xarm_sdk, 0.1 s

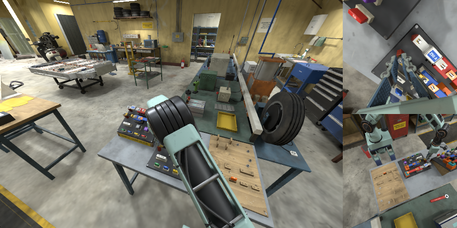R 440 439 85, 0 0 -100, 86 -51 -1, 12. Base. Camera 0 168 691, 75 30 -59, 37 -93 0
arm.set_servo_cartesian([439.6, 438.9, 85.0, -179.7, 0.1, 59.4])
arm.set_gripper_position(74)
base.move(0.0, 0.0, 0.0)

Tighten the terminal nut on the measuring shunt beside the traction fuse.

arm.set_servo_cartesian([442.6, 436.9, 84.0, -180.2, 0.3, 31.9])
arm.set_gripper_position(1)
base.move(0.0, 0.2, 0.0)
